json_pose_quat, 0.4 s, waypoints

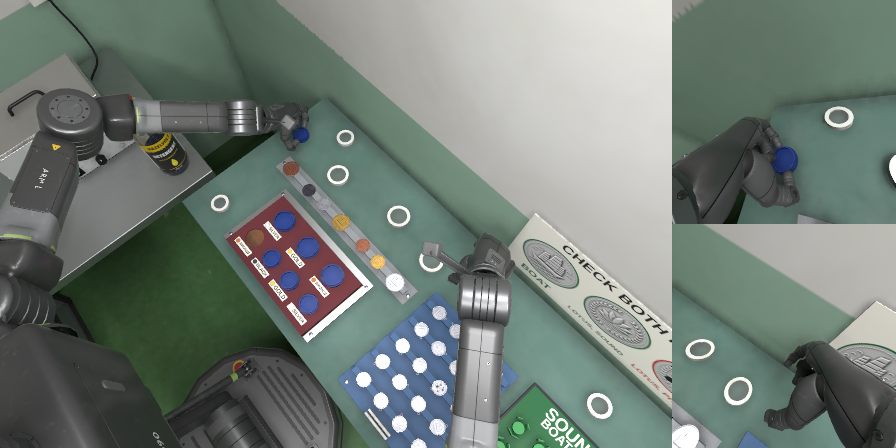R 644 -112 82, -4 24 -97, 99 16 0, 48, tips 15 4 124, 15 90 124, 6 43 74, -10 40 66, -21 39 59. L 617 393 -5, 12 -22 -97, -87 -49 0, 22, tips 17 -21 107, 17 -72 108, 6 -43 74, -10 -40 66, -21 -39 60. Base. Camera 337 -203 911, 19 35 -92, 76 -64 -9
{"right": {"position": [0.644, -0.112, 0.082], "rotation": [0.092, -0.643, -0.756, -0.080], "gripper": 0.048, "thumb": [0.015, 0.004, 0.124], "index": [0.015, 0.090, 0.124], "middle": [0.006, 0.043, 0.074], "ring": [-0.010, 0.040, 0.066], "little": [-0.021, 0.039, 0.059]}, "left": {"position": [0.617, 0.393, -0.005], "rotation": [0.065, 0.856, -0.501, 0.111], "gripper": 0.022, "thumb": [0.017, -0.021, 0.107], "index": [0.017, -0.072, 0.108], "middle": [0.006, -0.043, 0.074], "ring": [-0.010, -0.040, 0.066], "little": [-0.021, -0.039, 0.060]}, "base": [0.000, 0.000, 0.000]}

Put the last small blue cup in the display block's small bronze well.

{"right": {"thumb": [0.015, 0.004, 0.123]}, "left": {"position": [0.617, 0.393, 0.003], "rotation": [0.065, 0.856, -0.501, 0.110], "gripper": 0.007, "thumb": [0.017, -0.023, 0.106], "index": [0.018, -0.068, 0.107], "middle": [0.006, -0.043, 0.069], "ring": [-0.010, -0.040, 0.062], "little": [-0.021, -0.039, 0.057]}}
